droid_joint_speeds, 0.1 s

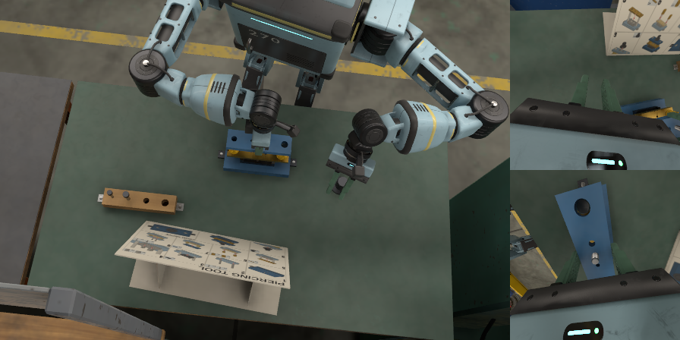R joints 104 8 -85 105 -94 96 -9, 372 38 1002, 1 0 -100, 97 25 0, 56. L joints 105 70 -80 134 -116 78 61, 460 281 1066, 57 -6 -82, -9 -100 0, 25. Torso joints 468. Base. Camera 946 157 2349, -34 -7 -94, -35 94 5

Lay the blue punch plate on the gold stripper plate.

[-0.02, -0.01, -0.03, 0.00, -0.03, -0.02, 0.01, 0.58, 0.00, 0.00, 0.00, 0.00, 0.00, 0.00, 0.00, 0.78, 0.000, 0.000, 0.000, 0.00]
